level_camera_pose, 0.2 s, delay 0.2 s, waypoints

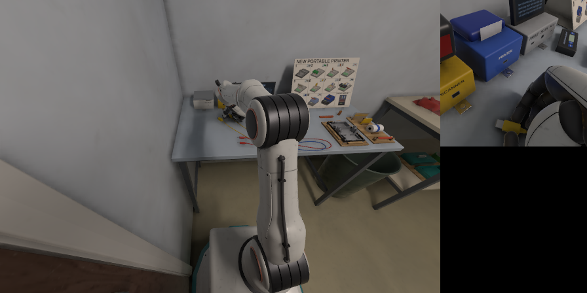R 63 561 776, -30 90 30, 88 15 44, 4, tips 24 47 157, 25 84 157, 9 62 105, -14 57 94, -30 55 84. Base. Camera 562, 0 73 68, 100 0 0
R516640444470590530588515544004t500500500i500500500m500500500r500500500l500500500 B500500500

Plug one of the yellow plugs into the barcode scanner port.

R516640444482592536590500544000t500503499i500498500m500500499l499501499
